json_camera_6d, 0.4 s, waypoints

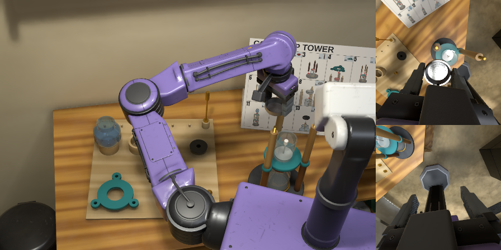R 424 81 1247, -2 67 74, 96 22 -17, 94. L 233 -57 1451, 13 56 82, 68 55 -48, 58. Base. Camera 1377, 2 -67 -74
{"right": {"position": [0.424, 0.081, 1.247], "rotation": [0.281, -0.707, 0.649, 0.960, 0.220, -0.175], "gripper": 0.094}, "left": {"position": [0.233, -0.057, 1.451], "rotation": [0.721, -0.619, 0.310, 0.681, 0.553, -0.480], "gripper": 0.058}, "base": [0.000, 0.000, 0.000]}

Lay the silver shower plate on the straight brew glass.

{"right": {"position": [0.424, 0.081, 1.247], "rotation": [0.281, -0.708, 0.649, 0.960, 0.221, -0.174], "gripper": 0.094}, "left": {"position": [0.274, 0.000, 1.484], "rotation": [0.744, -0.601, 0.293, 0.656, 0.571, -0.494], "gripper": 0.053}, "base": [0.000, 0.000, 0.000]}
